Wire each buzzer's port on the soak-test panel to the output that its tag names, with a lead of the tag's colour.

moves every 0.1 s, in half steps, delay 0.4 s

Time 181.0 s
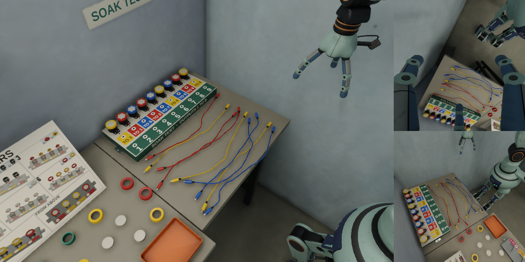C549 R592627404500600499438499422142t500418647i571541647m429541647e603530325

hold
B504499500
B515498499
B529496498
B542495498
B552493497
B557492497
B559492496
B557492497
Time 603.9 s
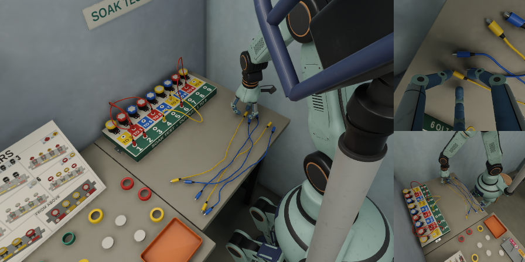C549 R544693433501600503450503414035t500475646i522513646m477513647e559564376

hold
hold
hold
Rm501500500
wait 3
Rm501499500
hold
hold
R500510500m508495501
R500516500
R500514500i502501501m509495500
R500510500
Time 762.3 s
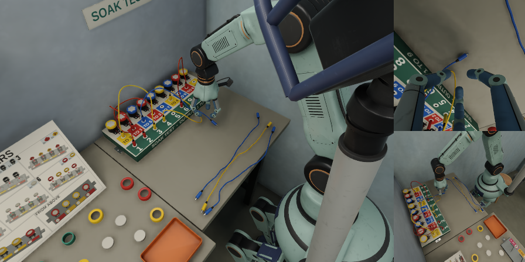C549 R504680422502600498481499402036t500473646i522512647m477513647e549565370

R516538503500496500500
R508528501
R502516501502498501500
hold
R500502500
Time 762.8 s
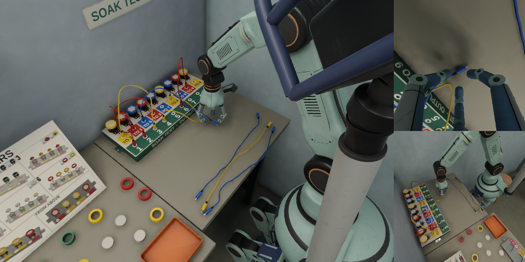C549 R510690422502600498487498401036t500473646i522512647m477513647e548566373

hold
hold
Rt500501500m501500500
hold
hold
Rt500501500
hold
Rm501500500
Rt500501500
hold
Rm501499500
Rt500501500
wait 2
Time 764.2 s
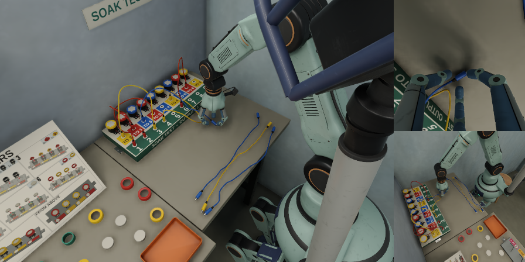C549 R511693422502600499488499401034t500476646i522512647m479513647e547568375

R500508500t500512500m508495500
R500516500
Rm509495500
Rm506496499
R500502500500500500500t500503500
Rt500503500i499499501m504498499
Rt500504500m505498499
Rt500504499m507497498
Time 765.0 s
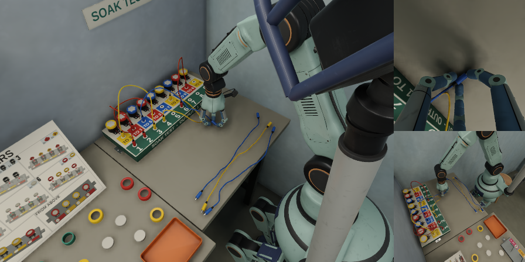C549 R511695422502600498488499401020t500487647i522513646m486508647e546569375

Rt500504498m508496498
Rt500504496i498498500m509495496
Rm509494495
R498502499498500495500
R497502501491500489500
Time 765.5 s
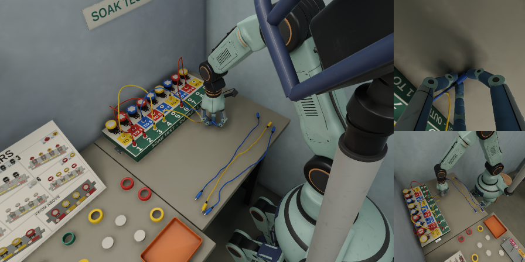C549 R511695422502600498488499401017t500488648i522513647m489507648e546569376

R497500503485500482500
R499498504481500475500t500500501i499501498m499500499
R499496502478500471500t500500502i498502497m498500499
R498496499479500469500i498503497m497499499
R500496500477500469500t500502501i497502497
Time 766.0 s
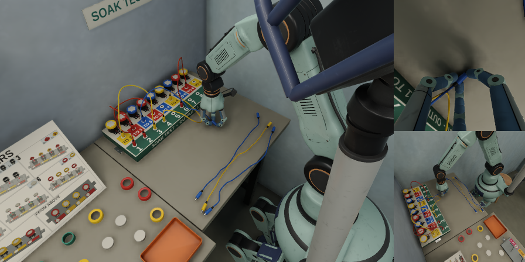C549 R511695422506600495488496401016t500488646i522512648m491506647e545570377

R501496498477500469500t500503500i498500499m501498499
R503496499477500469500t500504498i501499501m504497499
R503498499477500469500
R501500498477500469500
R501498496477500469500t500499499i501499502m502499500
